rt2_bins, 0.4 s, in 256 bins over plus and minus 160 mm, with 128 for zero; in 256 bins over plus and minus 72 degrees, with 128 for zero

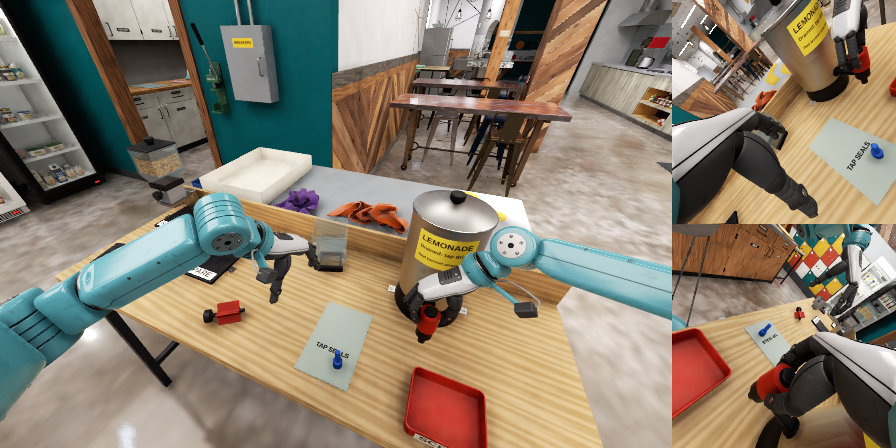R 509 -101 935, 1 1 -100, -4 100 1, 35, tips 16 21 124, 24 71 125, 6 70 125. L 489 183 1004, 0 0 -100, -91 42 0, 96, tips 15 12 123, 24 -105 124, 6 -106 125. Base. Camera 144 19 1411, 80 18 -58, 22 -98 0

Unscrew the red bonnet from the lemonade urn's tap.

0 128 128 128 127 128 118 151 126 115 131 129 136 130 128 137 130 128 128 128 128 128 128 0 128 128 128 128 128 128 128 128 128 128 128 128
